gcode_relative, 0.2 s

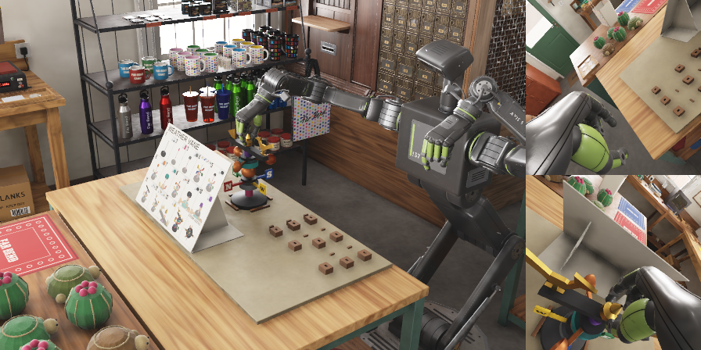R 537 -399 245, 3 -1 -100, 99 -10 3, 8, tips 7 31 124, 22 65 125, 7 44 70, -10 41 62, -21 40 56. L 364 250 355, 0 -1 -100, -99 17 0, 21, tips 15 -22 124, 15 -72 126, 6 -43 74, -10 -40 66, -21 -39 59. Base. Camera 1553 1208 1008, -50 -75 -42, -83 56 0

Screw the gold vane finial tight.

T1 G91 G1 X0.0 Y0.0 Z0.0 A0.0 B0.0 C0.0 S0.0
T1 M100 (thumb) 2.5 1.1 -0.2
T1 M100 (index) -3.3 0.7 0.2
T2 G91 G1 X0.0 Y0.0 Z0.0 A0.0 B0.0 C0.0 S20.7
